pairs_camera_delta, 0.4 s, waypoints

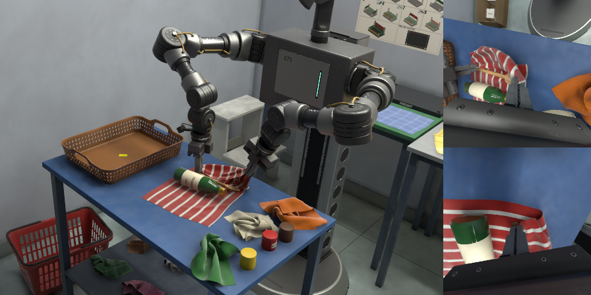R -84 75 1819, -7 88 47, 34 -42 84, 2. L 95 82 1708, -37 65 67, 63 70 -33, 2. Base. Camera 947, 7 -88 -47

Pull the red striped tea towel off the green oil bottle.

R: position x=+7 y=-27 z=-1 rotation rx=-0.6 ry=+3.0 rz=+1.1 grip=-2 | L: position x=+0 y=+0 z=+0 grip=-2 | base forward=+0 left=+0 turn_left=+0.0
